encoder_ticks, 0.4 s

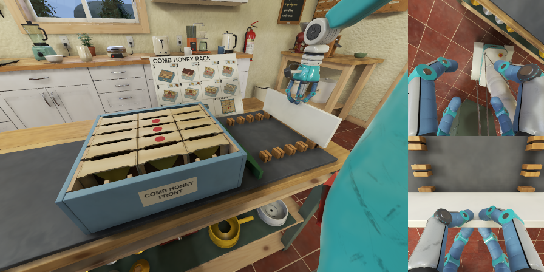R joints 35 104 -78 80 117 -52 48, 270 -705 142, -1 0 -100, 32 -95 0, 13, tips 0 -14 122, 15 0 122, 0 13 123, -13 0 123. L joints 74 63 -78 125 -95 79 38, 360 217 212, -1 -1 -100, 77 -63 -1, 68, tips 0 41 123, 41 0 123, 0 -41 123, -41 0 123. Torso joints 526. Base. Head -46 34. Camera 138 -64 358, 58 -59 -56, -72 -70 0
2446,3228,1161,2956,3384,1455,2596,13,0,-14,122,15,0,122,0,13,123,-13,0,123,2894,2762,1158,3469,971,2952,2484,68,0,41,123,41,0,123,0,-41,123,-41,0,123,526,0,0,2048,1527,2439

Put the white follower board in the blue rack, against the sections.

2496,3339,1229,3011,3391,1324,2606,0,0,10,105,-18,0,96,0,-19,95,21,0,95,2894,2762,1158,3469,971,2952,2483,68,0,41,123,41,0,123,0,-41,123,-41,0,123,526,0,0,2048,1527,2439
